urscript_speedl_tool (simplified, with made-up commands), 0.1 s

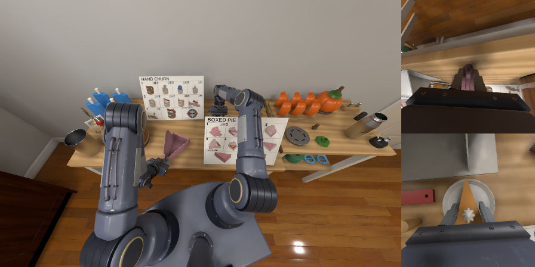R 118 738 578, -1 91 -42, -100 0 2, 51. L -201 753 307, 29 71 64, -91 0 41, 23. Base. Camera 780, 0 83 55, 100 0 0

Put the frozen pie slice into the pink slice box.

right: speedl(in_tool([0.061, 0.026, -0.135, -0.02, 0.01, 0.04]), a=5)
right: rq_move(144)
left: speedl(in_tool([0.000, 0.000, 0.000, 0.00, 0.00, 0.00]), a=5)
left: rq_move(203)
set_base([0.000, 0.000, 0.00])
